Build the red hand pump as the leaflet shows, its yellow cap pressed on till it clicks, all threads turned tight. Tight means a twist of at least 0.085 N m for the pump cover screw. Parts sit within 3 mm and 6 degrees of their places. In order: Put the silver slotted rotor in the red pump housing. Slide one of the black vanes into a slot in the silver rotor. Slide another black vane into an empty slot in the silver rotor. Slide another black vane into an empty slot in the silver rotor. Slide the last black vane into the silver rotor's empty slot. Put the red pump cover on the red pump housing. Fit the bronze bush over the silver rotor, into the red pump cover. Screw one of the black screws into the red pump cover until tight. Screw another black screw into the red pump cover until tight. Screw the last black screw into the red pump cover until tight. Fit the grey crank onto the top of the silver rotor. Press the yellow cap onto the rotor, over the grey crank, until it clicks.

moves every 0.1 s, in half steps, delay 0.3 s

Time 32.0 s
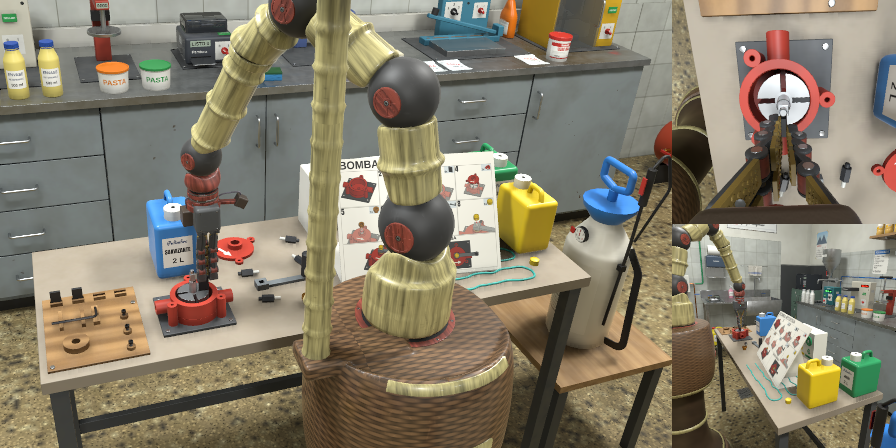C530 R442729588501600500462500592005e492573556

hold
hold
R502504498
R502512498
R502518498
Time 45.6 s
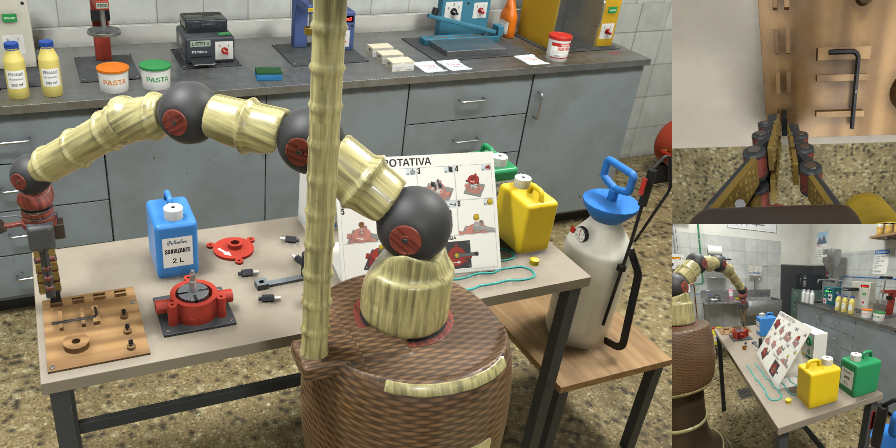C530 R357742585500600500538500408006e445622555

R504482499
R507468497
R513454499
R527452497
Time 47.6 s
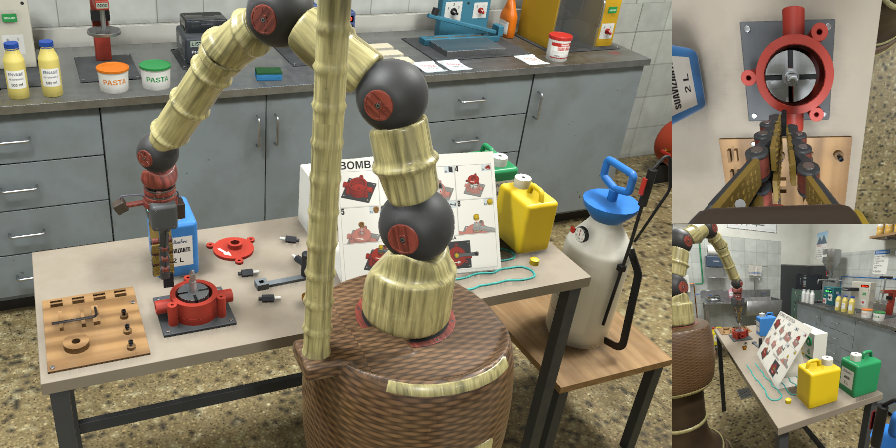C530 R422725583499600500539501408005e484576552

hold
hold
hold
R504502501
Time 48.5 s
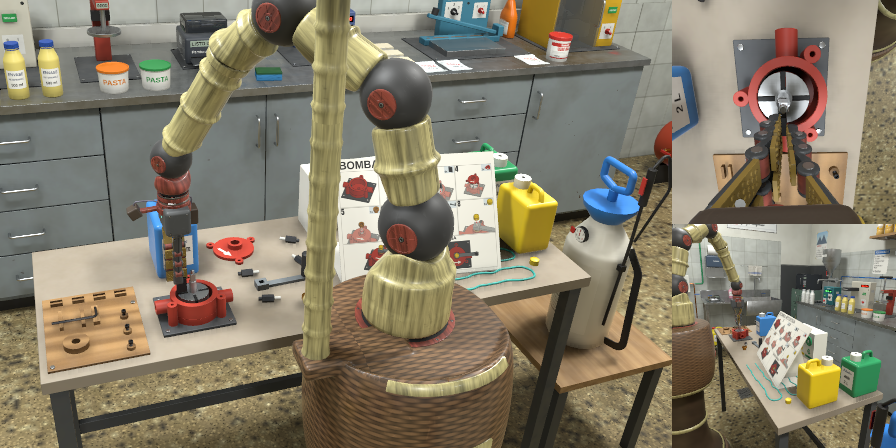C530 R427727583499600500539501408005e486575552

hold
hold
hold
R504504499
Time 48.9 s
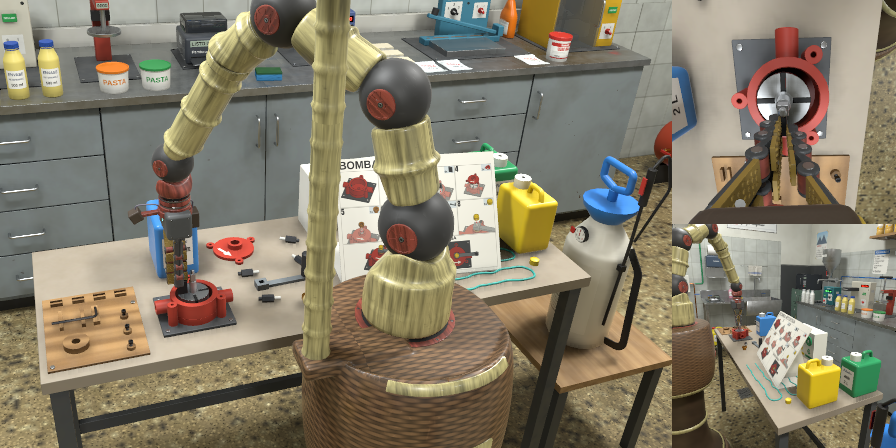C530 R428729583499600501539501408005e485576553

R504512499
R504518499
R502518500
R502516500
R502514498500500502510
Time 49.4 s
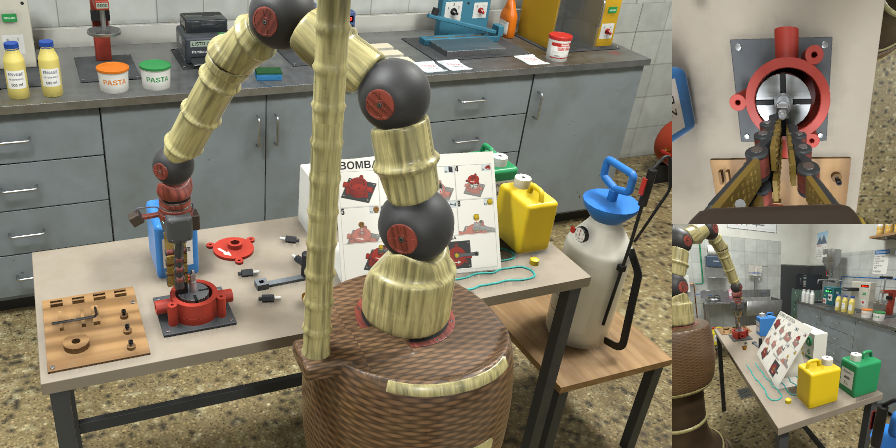C530 R428731583499600501539501408005e484577553

hold
hold
hold
hold
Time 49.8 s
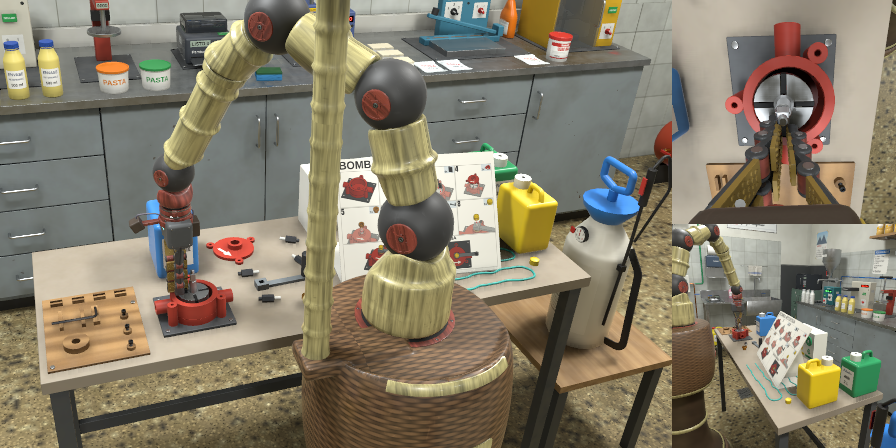C530 R428735583498600501539501408005e482579554

hold
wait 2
R504482499500500500538
R508468502
R522462511500494500500
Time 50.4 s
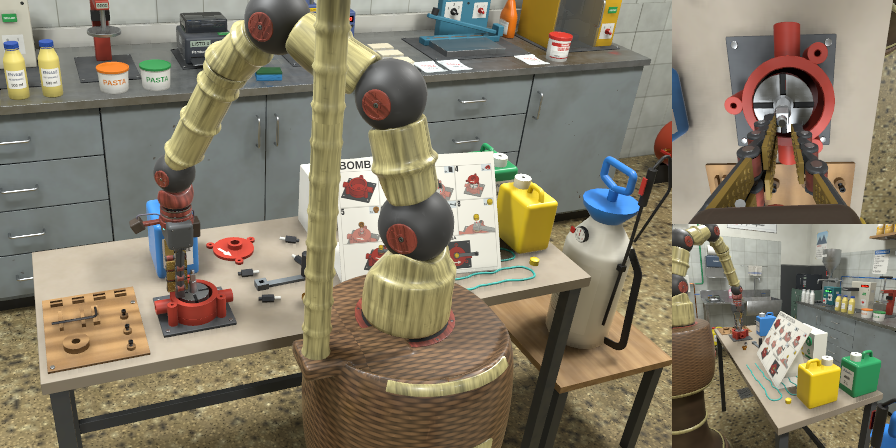C530 R428735583498600501539501408016e482579554

R540470523500488498500
R559482543500482498500
R569494563500480500500
R575508591500482498500
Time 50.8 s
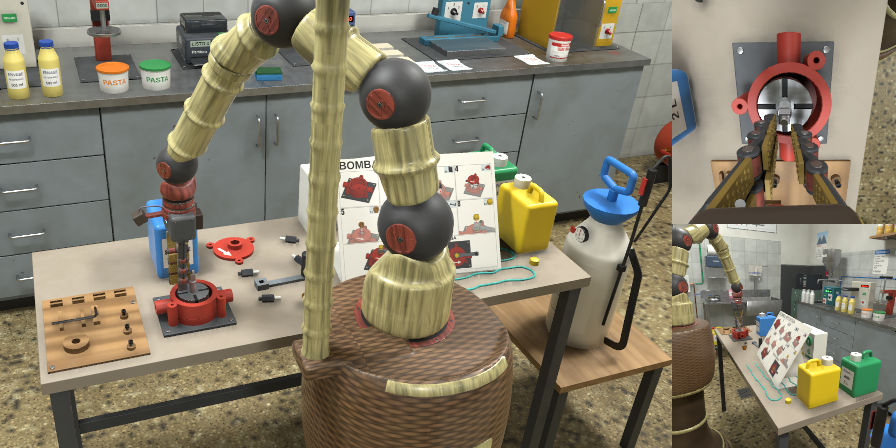C530 R430730584498600501541501409017e485577554

R571512611500488498500
R559514620500490498500
R548512622502486498500
R529514625502476498500
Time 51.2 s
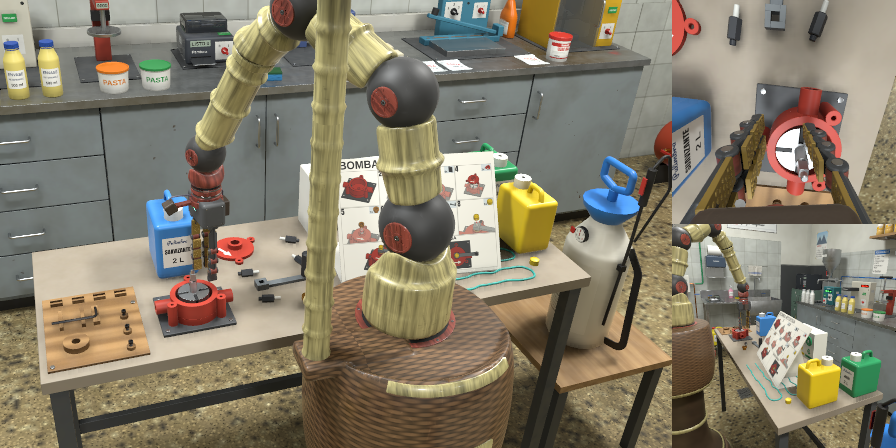C530 R442729595498600500551501414044e492575560

R513516627502466498500
R500518631502458498500
R494518627502456498500
R493512613502458498500
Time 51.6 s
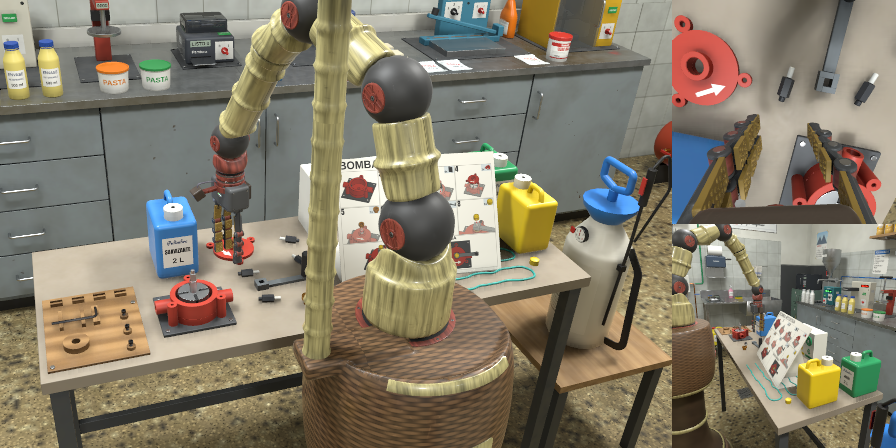C530 R451733623499600499562500422054e495580574

R496510591502464500500
R497506563502474500500
R498502540504484501500
R498498518
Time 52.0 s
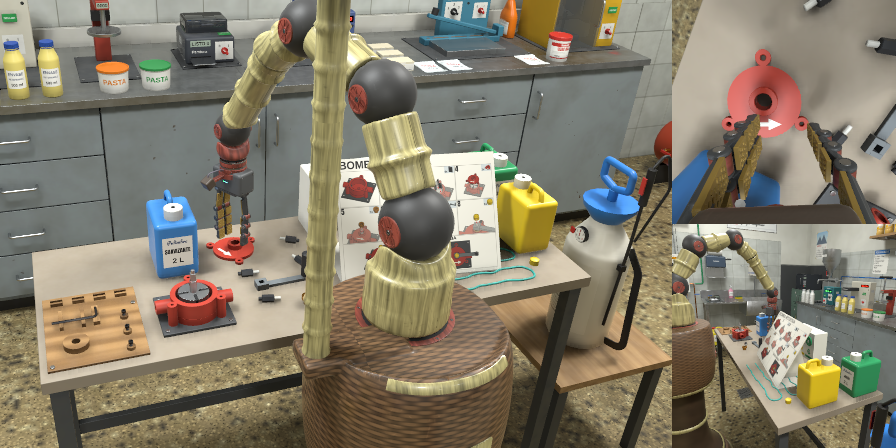C530 R450737647501600499582499443054e494591588

R501496506502498500500
hold
R502498498
hold
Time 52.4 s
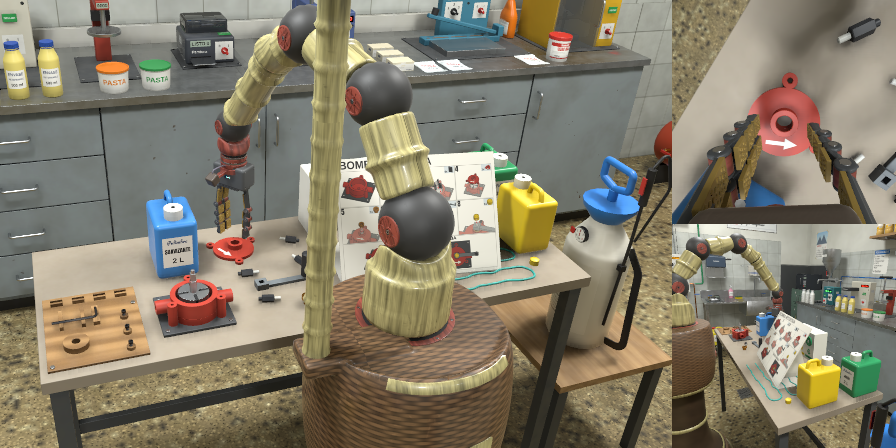C530 R449738655500600500587500452054e493596593

R502504498
R502514498
R502524498
R500528498
R502528498
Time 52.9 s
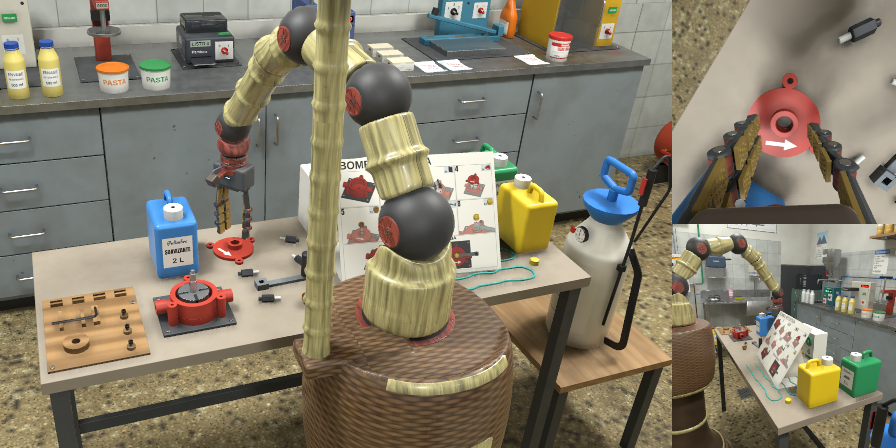C530 R449739655500600500587500451054e493596593

R503526496
R502516498502498502474
R502506498
hold
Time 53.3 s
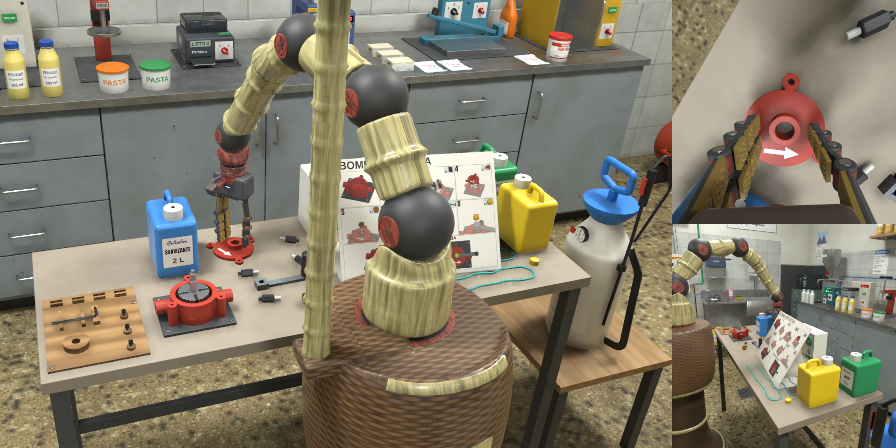C530 R449745655501600500587499451054e492600595

R502498498
hold
hold
R502496498
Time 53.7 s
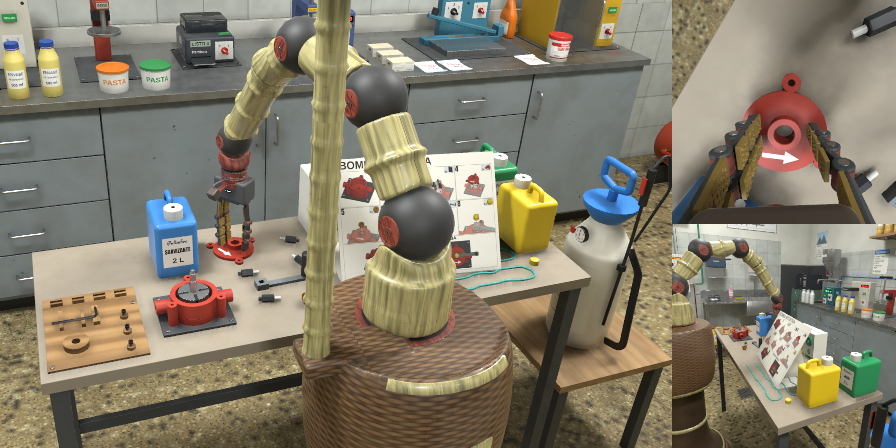C530 R449747655500600500588501452049e492601596

hold
hold
R502480498
R505462495500498500500
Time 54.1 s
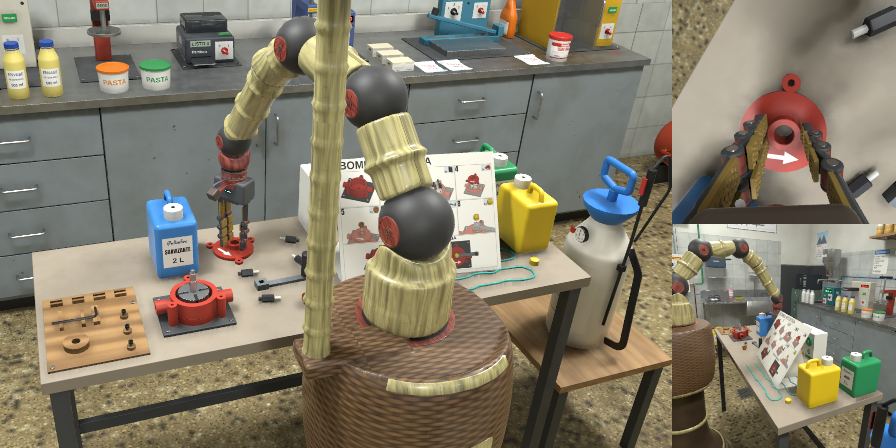C530 R449748655500600500588500452037e492602596

R510442480500484500500
R519430457500466500500
R529428428500444500500
R531430408500430500500
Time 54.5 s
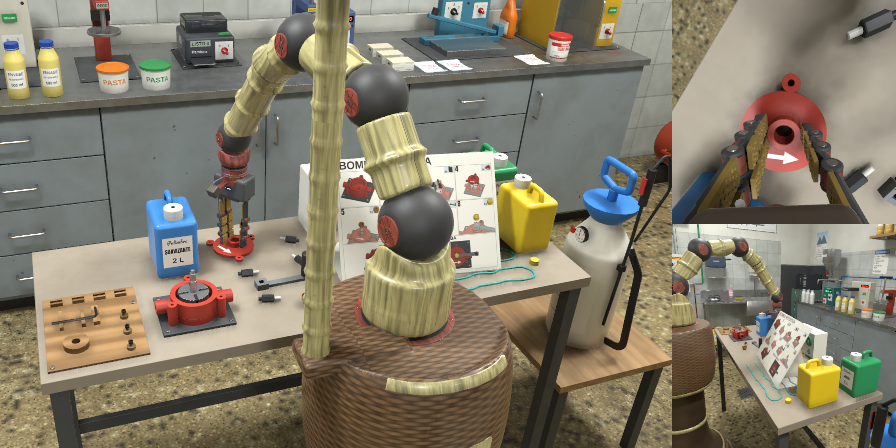C530 R449744654500600500588500453037e492600595

R527440399498430500500
R514446401498438500500
R490446400498452500500
R469444392498462498500
